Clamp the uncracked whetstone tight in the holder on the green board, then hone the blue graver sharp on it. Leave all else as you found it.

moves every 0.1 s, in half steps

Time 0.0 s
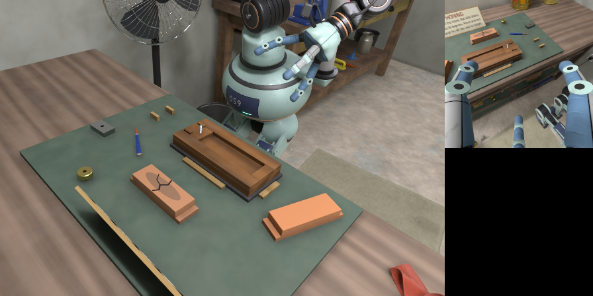C537 R540579429427562472501541591142t500418647i571541647m429541647e541480491

hold
B505502500
B517506500
B532511500
B540515500
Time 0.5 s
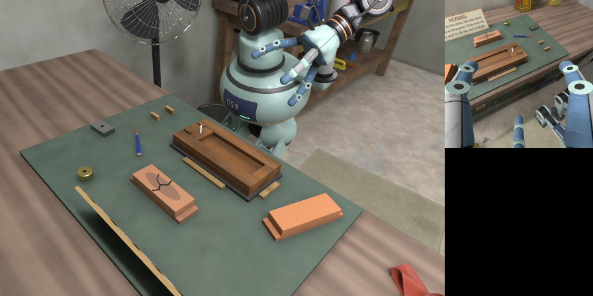C537 R536579420427562472500541591142t500418647i571541647m429541647e539480484

B538514500
B526510500
B511504500
hold
hold
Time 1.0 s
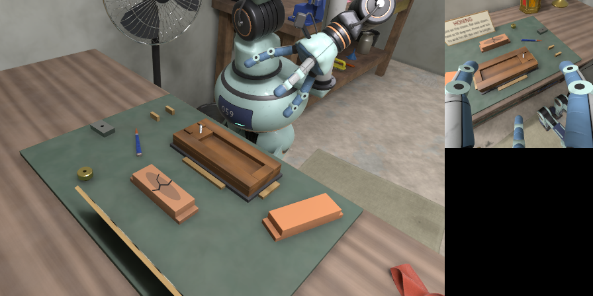C537 R533579410427562472501541591142t500418647i571541647m429541647e534480472

hold
hold
hold
hold
R502500496497504496500t500507500i494497500m506497500
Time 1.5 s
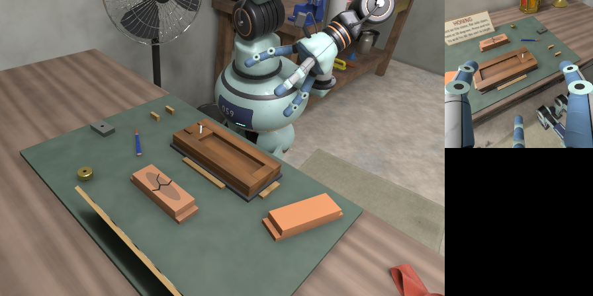C537 R533579410427562472501542591142t500418647i571541647m429541647e535480473

R502498490494510493500t500512500i490494500m510494500
R502498486492518489500t500511500i490494500m510494500
R503498479489524486500t500509499i491495499m509495499
R505496476486528482500t500506500i491495500m509495500
R505496476485528480500t500505500i492495500m508495500
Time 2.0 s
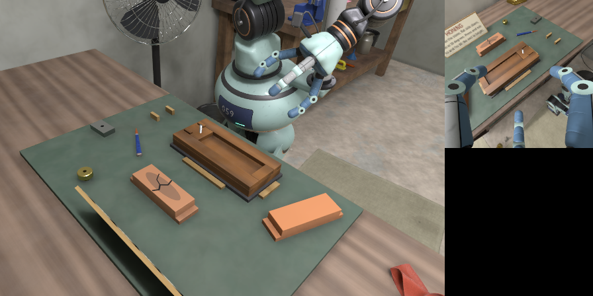C537 R534579406430568480522548585116t500433647i557533647m443533647e535481471

R504496478485528480500t500505500i496498500m504498500
R505496476486528482500t500507500i497498500m503498500
R505496476486528482500t500505501i488493500m512493500
R505496476484528482500t500501500i499499500m501499500
R504496478484528482500i497498500m503498500
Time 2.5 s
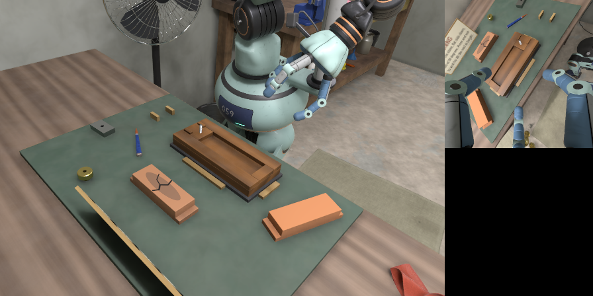C537 R536578399439579488555552565097t500440647i547527647m453527647e534482469

R505498476487528481500t500501500i505503500m495503500
R505498476487528481500t500501500
R504496478484528482500
R502496477484528482500
R503496475485528480500
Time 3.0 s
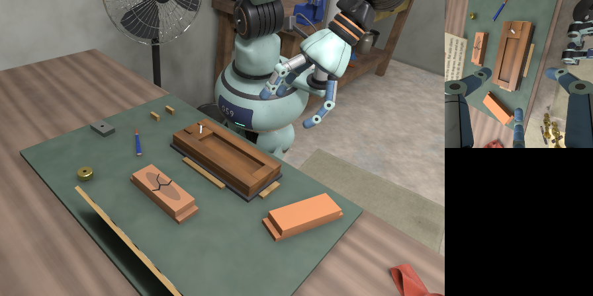C537 R537578393452587492578547540103t500440647i551529647m449529647e532483467

R504496478487530481500
R504496478486528482500
R504498478484528482500
R504498478485528480500
R504496478485528480500
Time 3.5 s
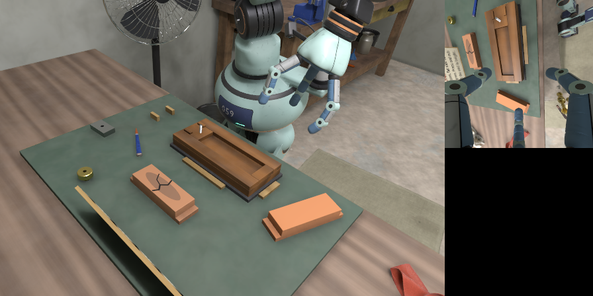C537 R539577386466593491593535510103t500440647i551529647m449529647e530483466

R505496476484528482500
R504496478486528482500
R504496478487528481500
R504496478485528480500
R504498478484528482500
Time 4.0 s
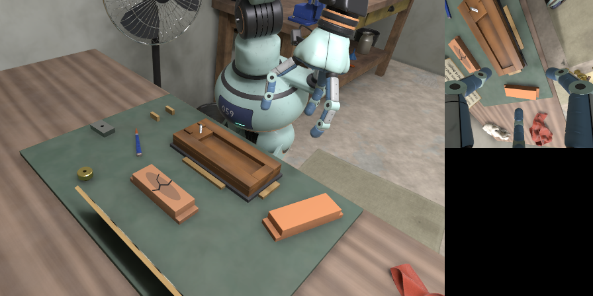C537 R540576380479597485596518480103t500440647i551529647m449529647e529483466

R504498478484530482500
R504498478487530481500
R503498479487528481500
R504498478484528482500
R504496478484528482500
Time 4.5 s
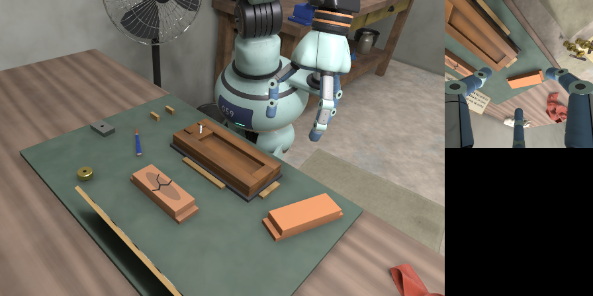C537 R542576373491597476588496452103t500440647i551529647m449529647e527483467

R505498480485528480500
R505498480487528481500
R506498478486528482500
R504498478484528482500
R504498478484528482500
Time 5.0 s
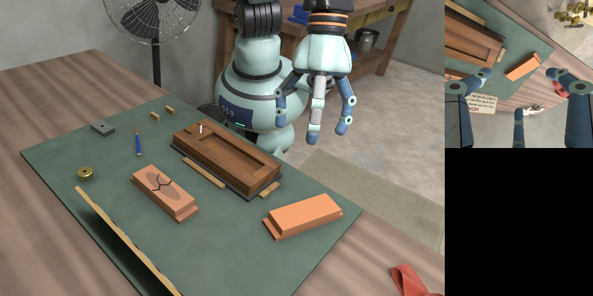C537 R543575368499594465572476434103t500440647i551529647m449529647e526482468

R504496478484528482500
R506498478487528481500
R506502478489526482500
R504508473493524486500
R505520465506518492500
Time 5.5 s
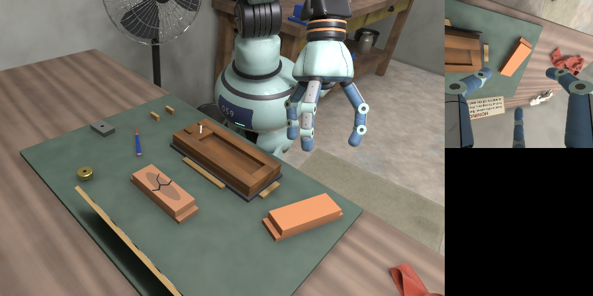C537 R545576360503589455546459421103t500440647i551529647m449529647e526483467

R505536456520510496500
R504546453529504500500
R503550455534500503500
R503552464536500503500
R504550473536500503500
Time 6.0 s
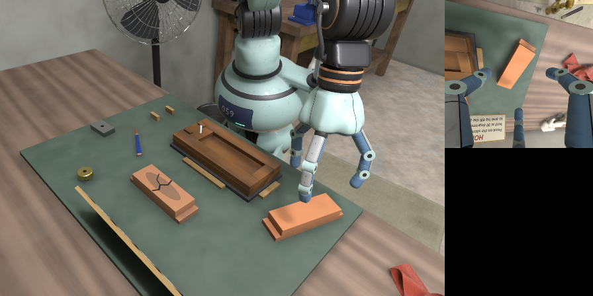C537 R546589350501599484543485411103t500440647i551529647m449529647e530497444

R503546479533500504500
R501544483527500504500
R501534489517500501500
R500522496508500502500
R501510498504500502500
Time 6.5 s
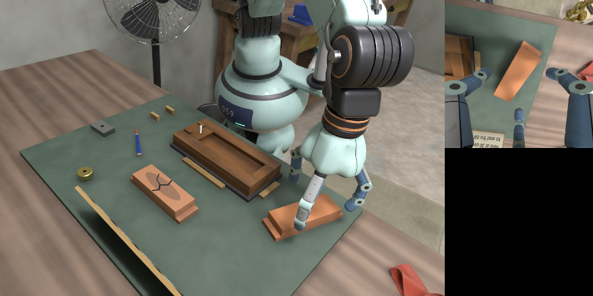C537 R546598347499600502543502410103t500440647i551529647m449529647e534513429

hold
hold
hold
R500506500t500507500i496498500m504498500
R500512500t500513500i491495500m509495500
R498522499500502500500i490494500m510495500
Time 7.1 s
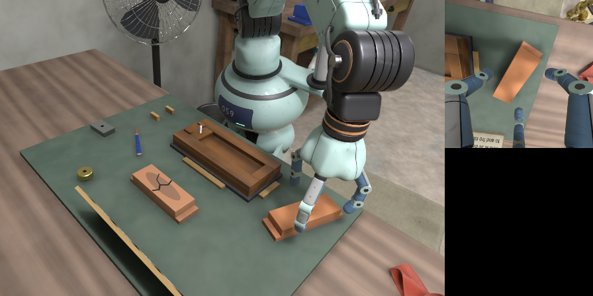C537 R546599347499600503543503410098t500444647i550529647m450529647e534514429

R498528499i490494500m510494500
R500528500502502501500t500503500i490494500m510494500
R500524500t500508500i490494500m510494500
R500520500t500512500i489494500m511494500
R498514499t500512500i490494500m510494500
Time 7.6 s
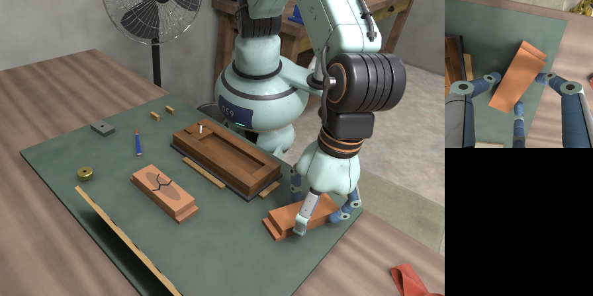C537 R546606347498600503542504409063t500459647i533519647m467519647e534516427

Ri495497500m505497500
Rt500502499i498498499m501498499
R500504500t500510497i489492496m511492496
Rt500519494i478486491m522486491
Rt500526491i472482486m529482486
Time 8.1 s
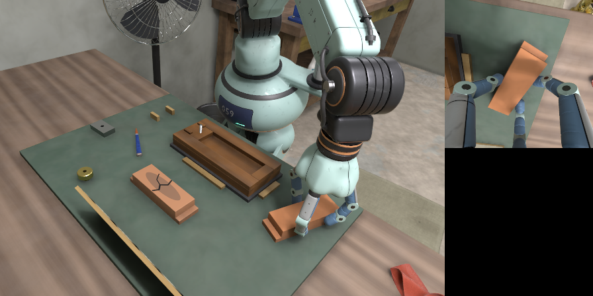C537 R546607347498600503542504409051t500463647i525518646m475518646e534517427

Rm524482487
Rt500526490i481482489m518482489
Rt500525492i484481491m514482492
Ri485481491m513481492
Ri486480491
Rt500525491i486479490m513480491
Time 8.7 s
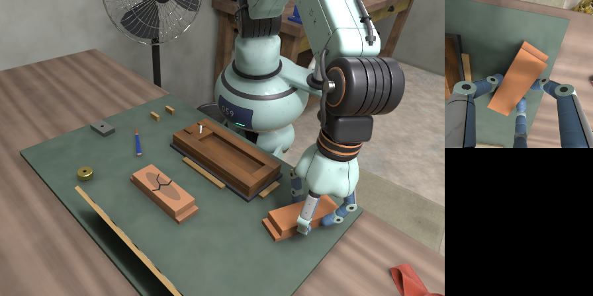C537 R546607347498600504542504409045t500462647i521517645m480517645e534517426

R500500500
R500492500i487479491m512480491
R499482502498502499500
R499470502492506498500i488480491m510480492
R498462504487510499500
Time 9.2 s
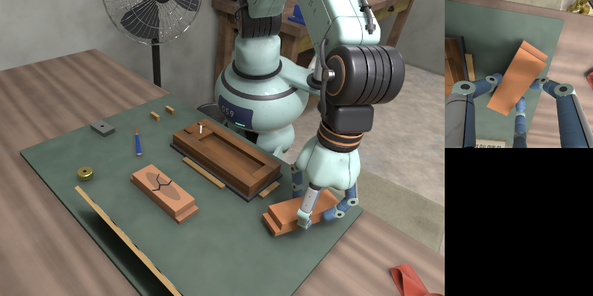C537 R546603347499600500539500408045t500461647i521516645m480516645e534514428

R495460506481514498500t500527491i489480492
R490464511476518495500
R486468516472522494500i490479492m509480493
R482472520472522494500
R479474526475522493500i491479492m508480493
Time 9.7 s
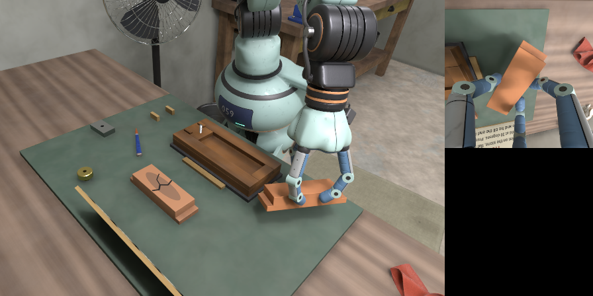C537 R543595350501598478523479405045t500460647i521515645m479515645e529499442

R476476528477524493500
R469480534477526493500i492479492m507481493
R464480540477526492500
R458482547483528490500t500529490i493480493m506480493
R453484549487530490500
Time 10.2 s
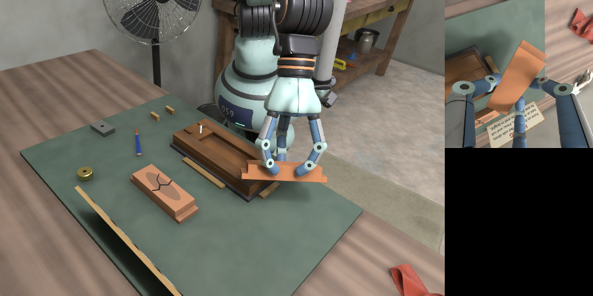C537 R533590360500590456494456410045t500459647i521514645m479514645e524487459

R450488551495532491500
R448492555502532490500
R450496551509532491500
R452498546515530492500
R460500539520528490500
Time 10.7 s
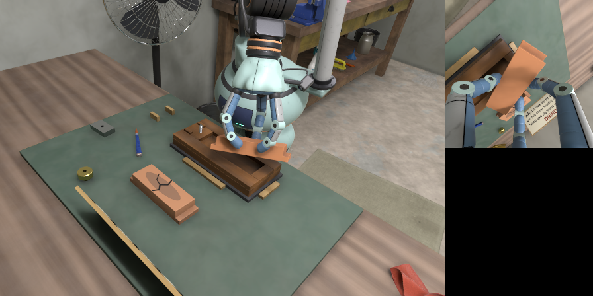C537 R520588373496592460467461414045t500459647i521514645m479513645e521482470

R465502532523526489500
R470504526525524489500
R475506521528522493500
R481506518528520493500
R485506513528520491500
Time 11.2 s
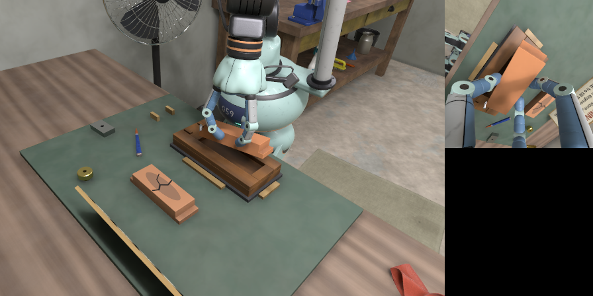C537 R512590381499599486443488418045t500459647i521514645m479514645e519484466

R489508510530520492500
R490510507529518494500
R493514501525516494500
R496516500520512496500
R498516499512508497500
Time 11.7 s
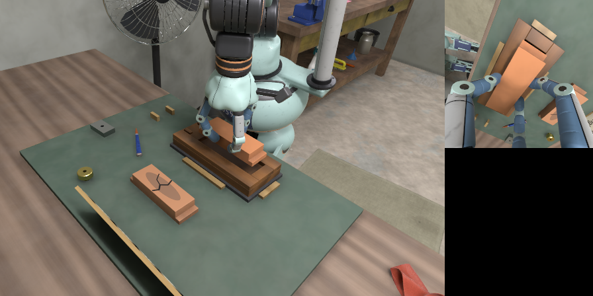C537 R510594383504599510432510427045t500459647i521514645m479514645e516491455

R500512500
R500506500
hold
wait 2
R501502498
R499504497502498501500
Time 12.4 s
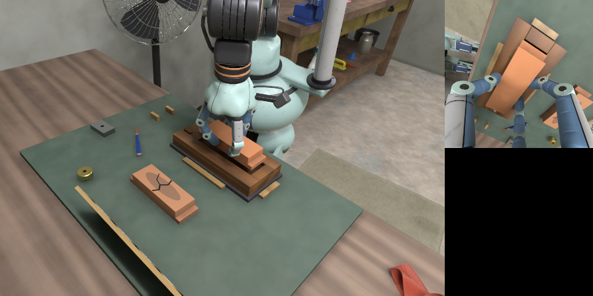C537 R510596383504599510431510428045t500459647i521514645m479514645e516492453

R499506497
R501506498
R501502498
R500500496
R500502496
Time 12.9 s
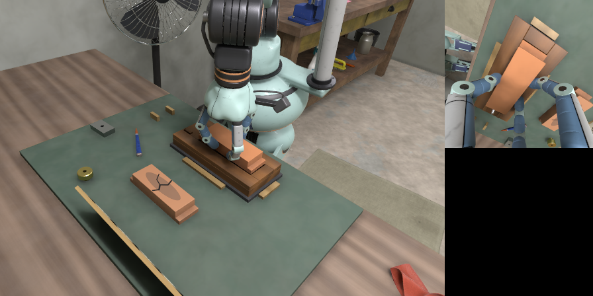C537 R510598382504599511432511428045t500459647i521514645m479514645e516493451

R501504498
R502506501497500501500
R501506503493500501500
R501506503490500502500
R500506504493500501500
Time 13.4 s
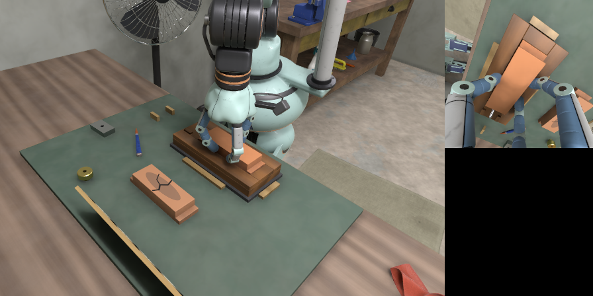C537 R510600382503600508432508427045t500459647i521514645m479513645e516492453

R501506503496500500500
R500506500
hold
R500498500
hold
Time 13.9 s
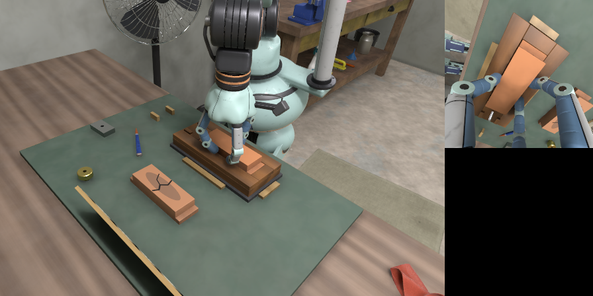C537 R510601382503600505432505427045t500459647i521514645m479514645e516492453

hold
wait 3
R501498503t500526492i495483495m506484495
R501500503t500511497i497494498m503495498
Rt500499500i501500500m499500500
Rt500497500i502501500m498501500
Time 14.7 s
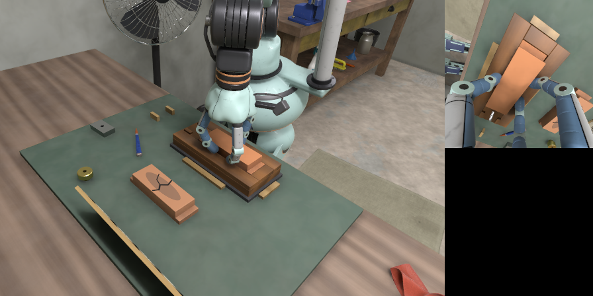C537 R510601383503600505432505427047t500458647i522515645m478515645e516492453

Rt500495500i504502500m496502500
R500498500t500487500i520509501m480510501
R502492501t500486499i525512500m475512500
R501484503t500494500i519509501m482509501
R501474503495496502500t500503500i508503500m492503500
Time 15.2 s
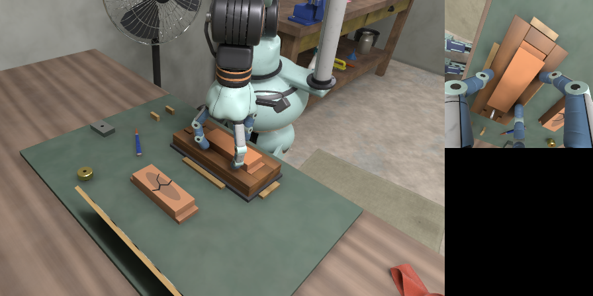C537 R510599383503600504432505427088t500444646i543525646m457525646e516491454

R500468504490490502500
R497470507485484504500i499499500
R490476507480480506500
R485480508478476510500
R479482512478476510500
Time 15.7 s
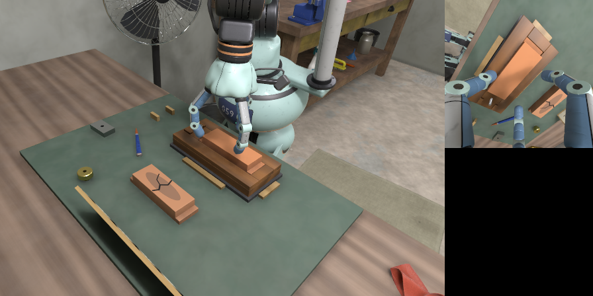C537 R508591384498599489445490417085t500449647i544525646m456525646e518485466

R472482513479476512500
R466484515480474515500
R461486517482474516500
R456488519483476517500
R449490520485474517500
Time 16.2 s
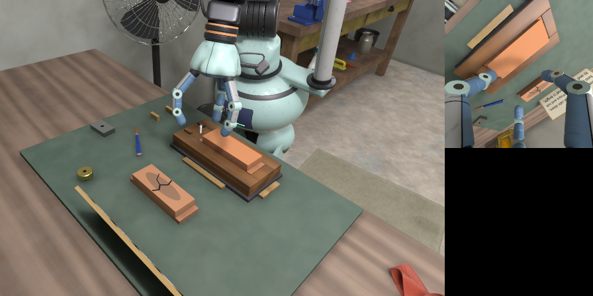C537 R498587388491595469469468411085t500449647i544525646m456525646e518480479

R446490521488474521500
R439490522492474523500
R435494525496474522500
R430498527500474524500
R427498528504474524500
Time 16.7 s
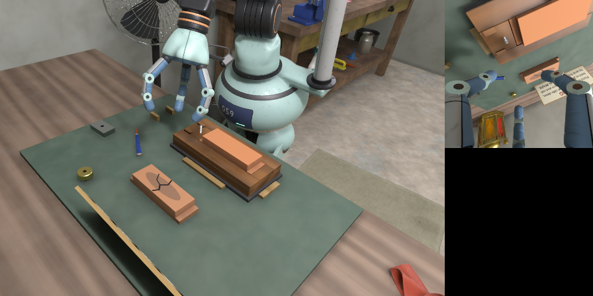C537 R481585394482590459499459409085t500449647i544525646m456525646e518478485

R427500528510474522500
R426502527512474521500
R426504527516474518500
R428506526517474515500
R431510525521474512500
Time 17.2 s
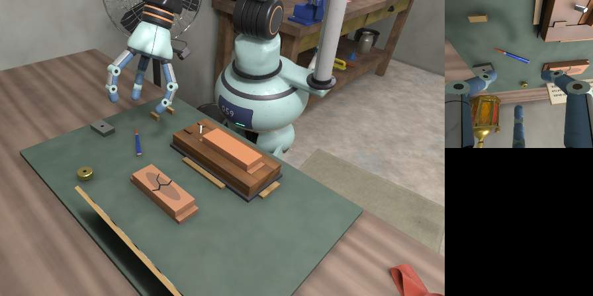C537 R461586402476590464529472409085t500449647i544525646m456525646e516479483

R434512522523474508500
R440514520522474504500
R445514519523474502500
R451516515522474499500
R457518513522474495500
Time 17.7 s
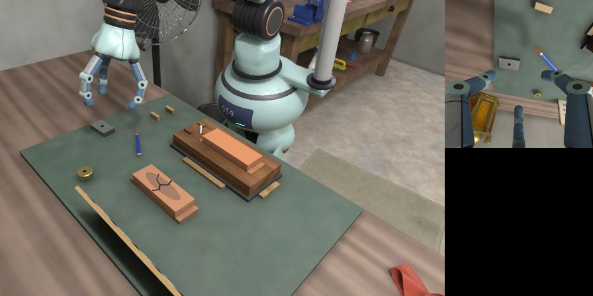C537 R445590408481596479552491415085t500449647i544525646m456525646e507483476

R461520513521474492500
R467522509522474490500
R475524506520474490500
R480526504518474489500
R488528503515478487500
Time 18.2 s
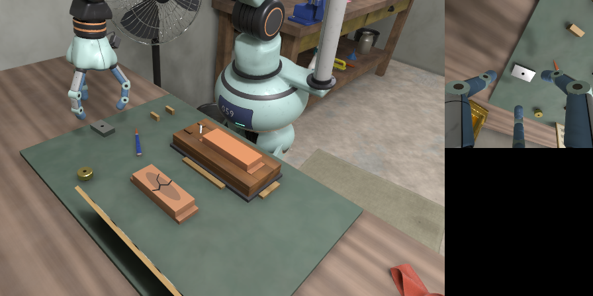C537 R438596410495600495572500431085t500449647i544525646m456525646e496491467

R493528501511484490500
R496524500507490494500
R498518499
hold
R500502500500500500500
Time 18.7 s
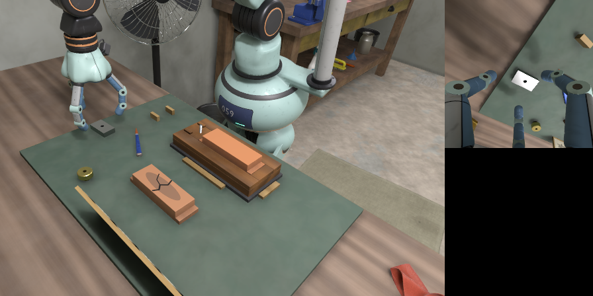C537 R436602411500600500578500437085t500449647i544525646m456525646e491496463

hold
hold
R504508502t500512500i489494500m511494500
R507516503500498500500
R507524503t500512500i490494500m511494500
R505530503t500513500i490494500m510494500
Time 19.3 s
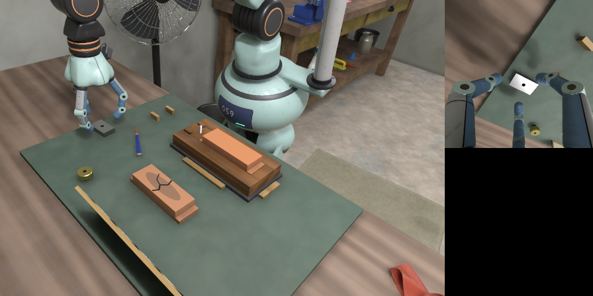C537 R438605411500600500578500438064t500461647i534520646m465520646e491496462

R504528502t500513500i490494500m510494500
R502518501t500513500i490494500m510494500
Rt500506499i490494500m510494500
R500502500t500506500i496498500m504498500
Rt500504500i496498500m505498500
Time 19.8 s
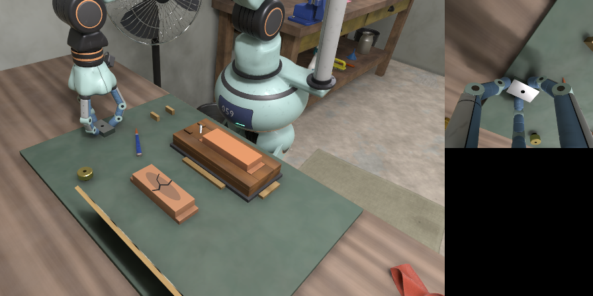C537 R438609412500600500578500438035t500475647i522512647m478513647e490497461

Rt500502499i498499499m503499499
Rt500504498i493496497m507496497
Rt500507496i489494495m511493495
hold
hold
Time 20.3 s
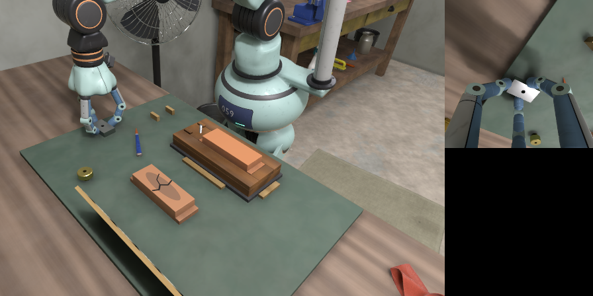C537 R438609412500600500578500438031t500478646i521511646m479511646e490497461

Rm510495496
hold
hold
R500490500
R500480500499500502500
R504470500495500506500
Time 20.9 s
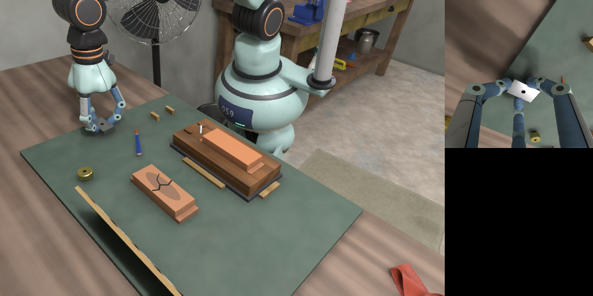C537 R438607412500600500578500438031t500478646i521511646m479512646e491496462

R509460500489500510500
R515458500482502516500t500507497i488495495m512494495
R524462500477502520500t500508497i487494494m513494494
R538464498474502523500
R553466496472502522500
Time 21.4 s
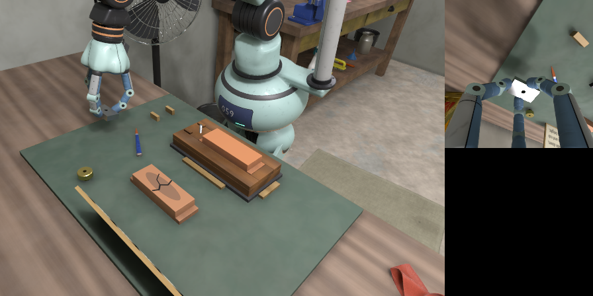C537 R443597411484597483577502436030t500478645i520511646m479512646e503485473

R571470494472502518500
R584474491475502511500
R594478487480502504500
R600484485486502496500
R600490485496500489500
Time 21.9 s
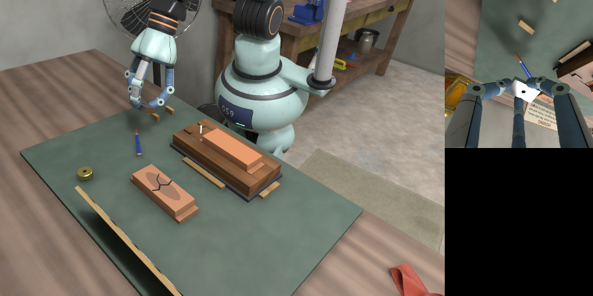C537 R466590407474590463576495435030t500478645i520511646m479512646e518478486

R598494484506500483500
R592500483515500478500
R580502484522500477500
R560506486528502478500
R543510487532502479500
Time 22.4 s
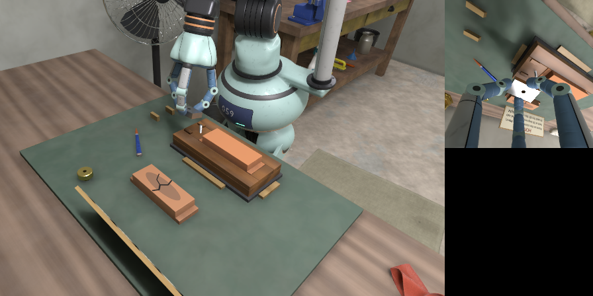C537 R489590404490597477574492433030t500478645i520511646m479512646e518478485

R529512489531502481500
R518512495526500486500
R510512498518500491500i486495494m514494494
R504510497510500493500
R500506500
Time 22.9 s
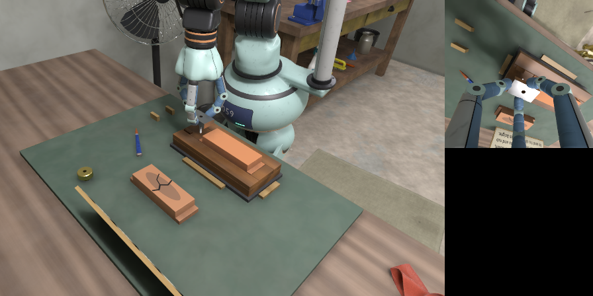C537 R494593403501600498572498431030t500478645i520512646m479512646e515482473

hold
hold
hold
R501502498
R500506500
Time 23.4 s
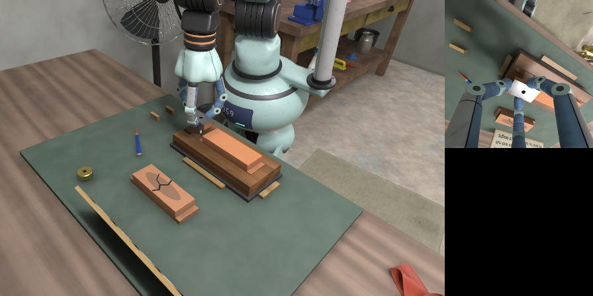C537 R494594403501600498572498431030t500478645i520512646m479512646e515482473

R500510500
R502510501
R502508501
R500508500
R498510499
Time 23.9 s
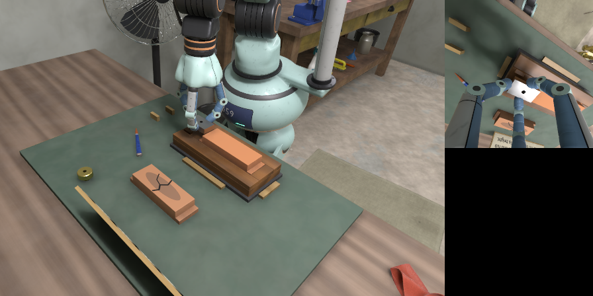C537 R494597403501600498572498431030t500478645i520512646m479512646e514483472

R500512500
R500512500
R500510500
R500510500
R500510500
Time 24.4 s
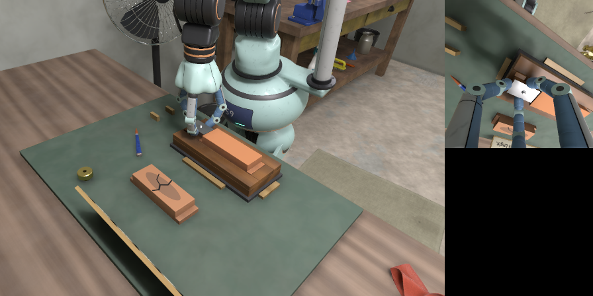C537 R494600403501600498572498431030t500478645i520512646m479512646e514484470

R500510500
R500508500
R500500500
hold
R500500500
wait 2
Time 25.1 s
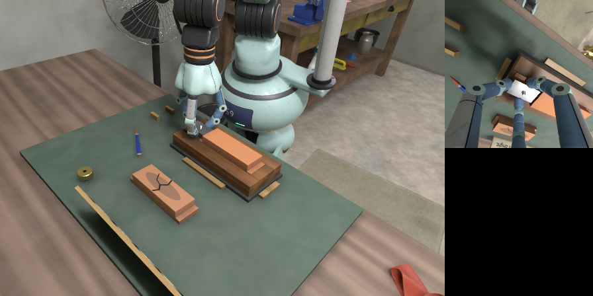C537 R494601403501600498572498431031t500478645i521512646m479512646e514484469

hold
Rt500505498i491497496m510496496
Rt500501499i498499499m502499499
Rt500498500i501501500m499501500
R500498500t500496500i503502500m497502500
R500492500t500493500i505503500m495503500
R500482500499500502500t500481501i517510500m484509500
R498470499494498504500i514508500m486508500
R496464498488494507500i510506501m490506500
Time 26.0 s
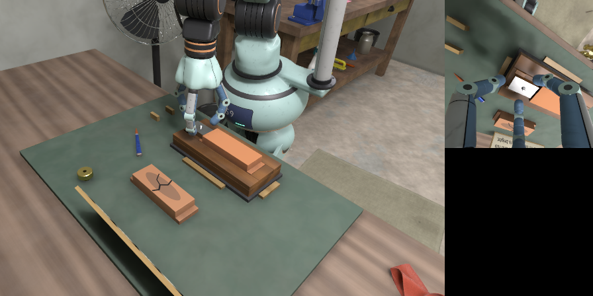C537 R494597403500600496573497431061t500462646i533520646m467519647e515482472

R491464496480490510500
R484468492474488512500
R470472484473486516500
R458474476473486520500
R445478466475486521500
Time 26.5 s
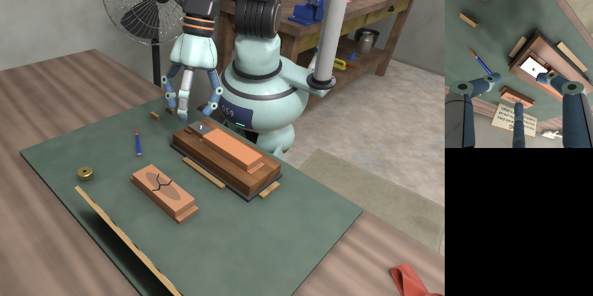C537 R487588398488596473581493442069t500458646i537522647m463521646e518478483

R434482458479484521500
R422490450486484520500
R415494445493484519500
R411500441502484514500
R413506442511484510500
